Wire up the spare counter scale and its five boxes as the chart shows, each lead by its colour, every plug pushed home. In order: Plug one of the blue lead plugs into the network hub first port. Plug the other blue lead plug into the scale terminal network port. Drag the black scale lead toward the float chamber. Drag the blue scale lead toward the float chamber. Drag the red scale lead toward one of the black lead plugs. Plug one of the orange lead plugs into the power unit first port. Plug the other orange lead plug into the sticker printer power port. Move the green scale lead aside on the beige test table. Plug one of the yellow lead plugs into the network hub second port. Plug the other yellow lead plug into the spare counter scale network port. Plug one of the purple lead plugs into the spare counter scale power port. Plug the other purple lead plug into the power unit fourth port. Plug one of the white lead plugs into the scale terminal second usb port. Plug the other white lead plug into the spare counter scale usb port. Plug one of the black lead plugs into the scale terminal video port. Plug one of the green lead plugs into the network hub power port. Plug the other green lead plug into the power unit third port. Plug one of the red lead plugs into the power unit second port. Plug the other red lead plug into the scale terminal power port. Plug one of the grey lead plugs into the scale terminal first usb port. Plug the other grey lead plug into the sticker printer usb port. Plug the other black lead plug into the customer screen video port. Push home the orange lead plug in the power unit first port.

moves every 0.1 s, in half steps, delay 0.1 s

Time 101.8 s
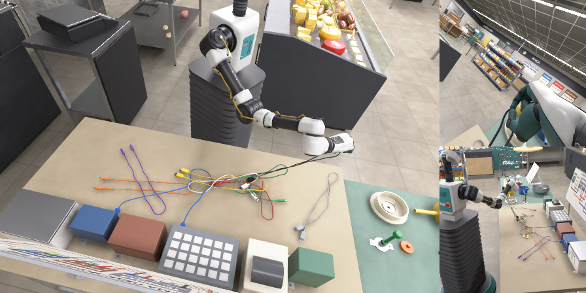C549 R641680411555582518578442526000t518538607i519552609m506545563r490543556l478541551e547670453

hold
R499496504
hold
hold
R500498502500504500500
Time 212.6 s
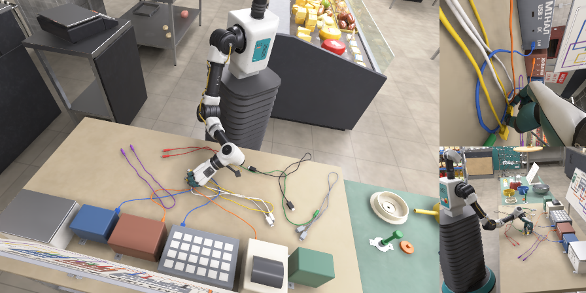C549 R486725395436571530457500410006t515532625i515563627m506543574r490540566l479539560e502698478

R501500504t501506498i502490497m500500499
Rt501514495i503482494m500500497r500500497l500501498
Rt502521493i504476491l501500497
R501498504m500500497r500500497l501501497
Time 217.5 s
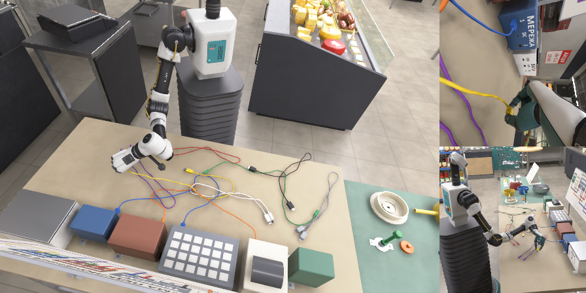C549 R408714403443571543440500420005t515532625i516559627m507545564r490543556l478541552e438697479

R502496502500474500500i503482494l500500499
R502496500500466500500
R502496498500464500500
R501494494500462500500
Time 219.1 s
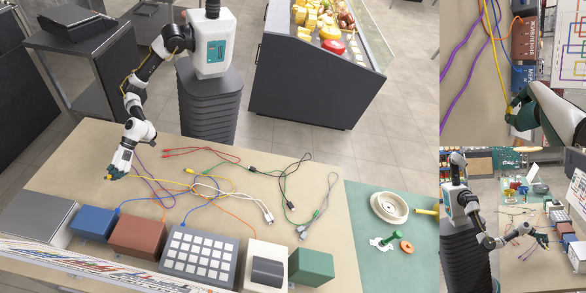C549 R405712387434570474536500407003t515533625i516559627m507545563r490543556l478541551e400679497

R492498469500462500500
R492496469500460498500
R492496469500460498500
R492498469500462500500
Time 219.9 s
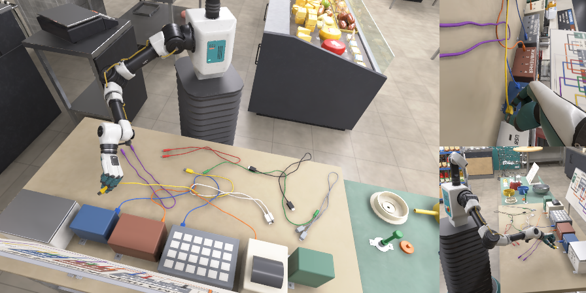C549 R403713373457571444580501440003t515533625i516559627m507545563r490543556l478541551e390663491

R491500477500468500500
R493502479500468500500
R497500479500468500500
R499500482500468500500
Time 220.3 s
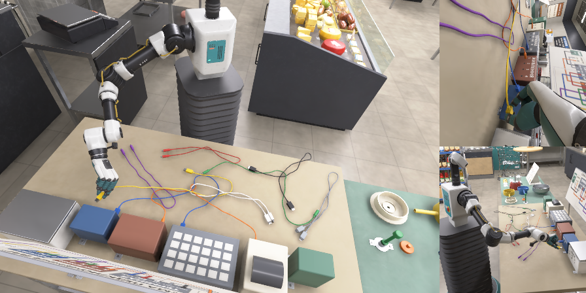C549 R401714368469570436590501456003t515533625i516559627m507545563r490543556l478541551e391661486

R500500486500470500500
R499500490500474500500
R501500494500482500500t503529488i506470486l500501500
R503498496500490500500t501521492i504478491m500501499
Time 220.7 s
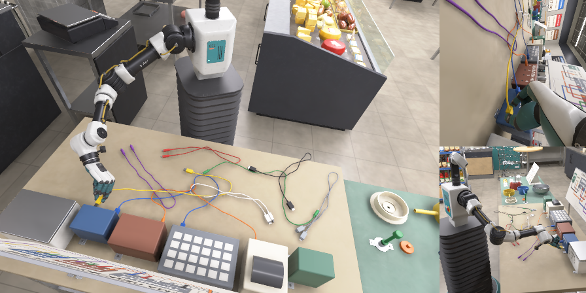C549 R400715364483570431597500477003t515533625i516559627m507545563r490543556l478541551e395662478

Rt501516495i503482494
R502496502
R499496504502500500500
Ri503481493
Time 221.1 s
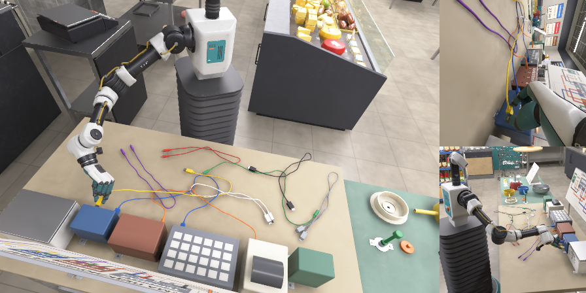C549 R401715363485570430598500480005t515533625i515559627m507546562r490543556l478542551e396663477

hold
hold
hold
R503496494498500500500
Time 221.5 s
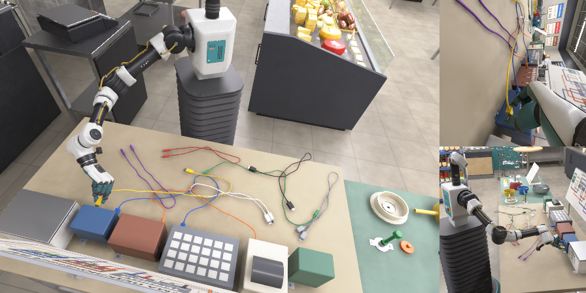C549 R400715363486571431598501480005t515533625i515559627m507546562r490543556l478542551e396663477

R502496488
R502496486
R499496490
R501494492
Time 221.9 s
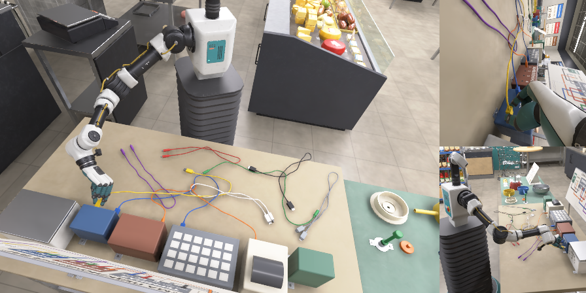C549 R400715360486570430598500480005t515533625i515559627m507546562r490543556l478542551e399665474

R499494494
R499496494
R499496494t500517494
Rt500520493i504479492
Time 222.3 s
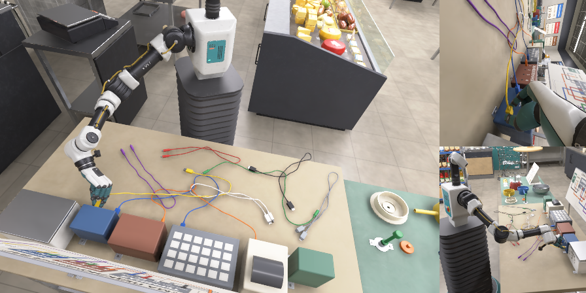C549 R400715359486570430598500480005t516533625i515559627m507546562r490543556l478542551e401665472

R498496498t500523491i505476490
Rt500526490i505473488
Rt501528488i506471486
Rt502535484i507464481m500499501
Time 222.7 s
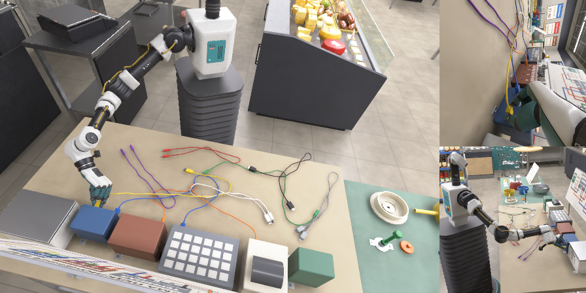C549 R400715359486571430598500480004t516533625i516559627m507546562r490543556l478542551e401665471

R497498495t503539480i508460477
R493500491t503540480i509459476
R492498487
R490496484
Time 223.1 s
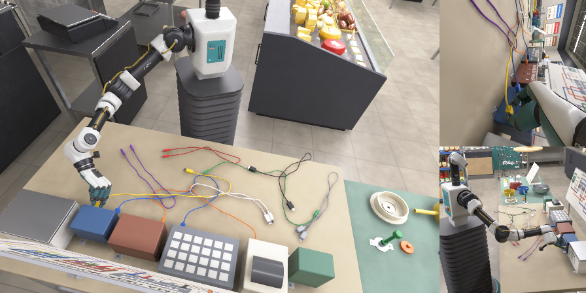C549 R399715358486571431598500480003t515534625i516559627m507545563r490543556l478542551e402666470

R488496482498502502500
R487496480
R488498482t505537480
R490496484
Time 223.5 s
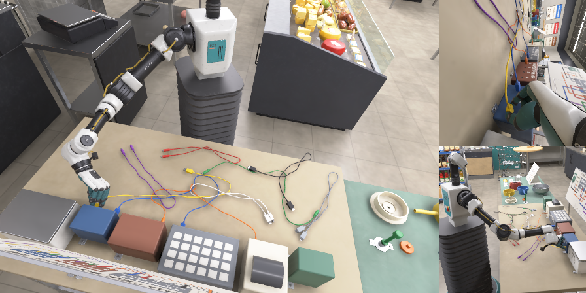C549 R398715357487571431598500481001t517538624i516562627m507545563r490543556l478542551e405665466

R492496485
hold
hold
hold
R500496500
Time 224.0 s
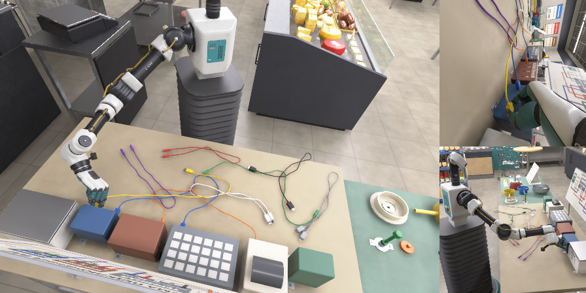C549 R398715356487571431598500481000t518540623i516564627m507545563r490543556l478542551e406665465

R507494509
R507494509
R507494507
Rt503531484i509456477m500500499
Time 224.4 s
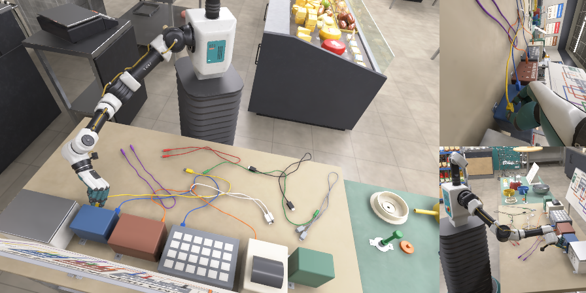C549 R398715357486570430598500480000t517539623i515564627m507545563r490543556l478542551e403665469

Rt503532483i509455476
Rt502527488i507463484
R501494504t501510497i502487497m500500501
R502494502t500500499i500502500m500500501
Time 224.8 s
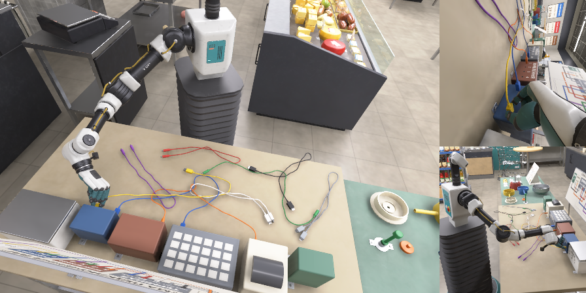C549 R398715357485570430598500480001t517538624i515563627m507545562r490543556l478542551e403666469

R501480504500504500500t500498499i499504499
R503460507500510500500t500496499i499505499
R508436513500518500500t499488500i500509498m500500502r500498504l501498503
R514422516500522500500t498489501i500505499m500499507r500499504l501497505
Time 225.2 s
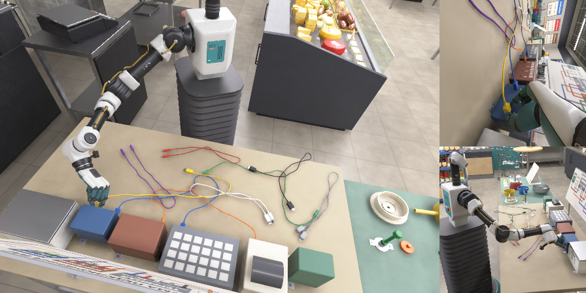C549 R398712357483570431597500477006t517535623i514567627m507545563r490543556l478542551e401665471

R524414519500524500500t498493501i500501499m500499505r500498507l501498506
R531414521500526500500i500497500m499500506
R539420522500528500500m499500505r500500503l500500504
R546426521498528498500r500500502l500500502
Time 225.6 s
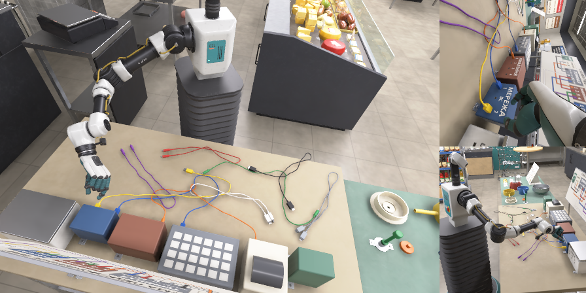C549 R402696361471570435592501461017t515525624i515571626m507544569r490541562l479539557e391655480

R552432521498528498500m500500502r500500502l500500502
R561436525500530498500m500500502r500500502
R571436528500534500500r500500502
R575442529500536500500
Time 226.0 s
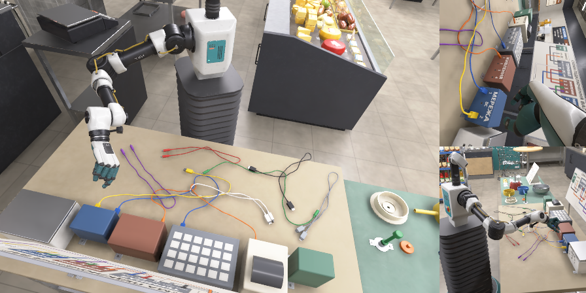C549 R413681366458570443580500441017t515525624i515570626m506543574r490541565l478539559e389652481

R575452527500534500500
R575462525500530500500
R576472523500528500500
R575480525500528500500
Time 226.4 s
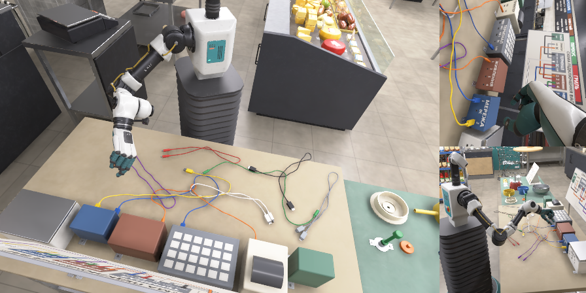C549 R428671371446570453565499424017t515525624i515570626m506543574r490541566l478539559e414679472

R577484525502530502500i500499500
R581492526502530502500
R585500526502530500500
R591510527502532500500
